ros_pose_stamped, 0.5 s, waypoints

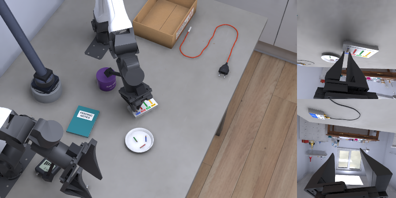R 351 -295 136, 92 3 -39, -15 95 -28, 75. L 304 53 27, 41 -25 -88, 52 86 -1, 13. Camera 716 -764 1343, -24 53 -81, 90 43 1
right_pose: {position: {x: 0.3507, y: -0.2952, z: 0.1363}, orientation: {x: -0.142, y: 0.822, z: -0.078, w: 0.545}}
right_gripper: {position: 0.0750}
left_pose: {position: {x: 0.3038, y: 0.0526, z: 0.0273}, orientation: {x: 0.258, y: 0.934, z: -0.070, w: 0.238}}
left_gripper: {position: 0.0128}

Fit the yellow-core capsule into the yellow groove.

right_pose: {position: {x: 0.3507, y: -0.2954, z: 0.1362}, orientation: {x: -0.142, y: 0.822, z: -0.078, w: 0.545}}
left_pose: {position: {x: 0.3055, y: 0.0517, z: 0.0259}, orientation: {x: 0.258, y: 0.934, z: -0.070, w: 0.238}}
